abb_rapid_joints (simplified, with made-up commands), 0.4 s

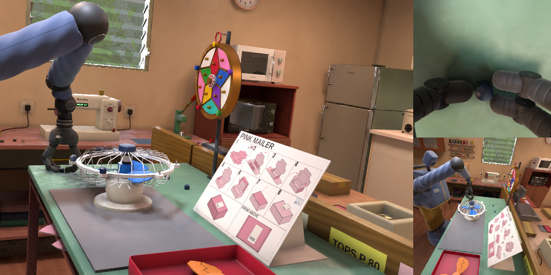R joints 121 -10 -106 114 -58 20 47, 459 275 863, 0 0 -100, -98 22 0, 19, tips 0 -21 159, 15 20 160, -15 20 160. Torso joints 532. Base. Camera 639 -1498 1333, 20 97 -16, 98 -19 10
MoveAbsJ [121.3,-9.7,-105.6,113.7,-58.5,19.9,47.4], v10, fine, tool0;
g_MoveTo 19.0;
Set_thumb [0.0,-21.5,158.9];
Set_index [15.2,19.9,160.3];
Set_middle [-15.2,20.2,160.4];
Set_torso [532.1];
Set_base [0.0,0.0,0.0];

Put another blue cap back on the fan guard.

g_MoveTo 7.2;
Set_thumb [0.0,-18.4,158.9];
Set_index [15.2,12.5,160.3];
Set_middle [-15.2,12.2,160.4];
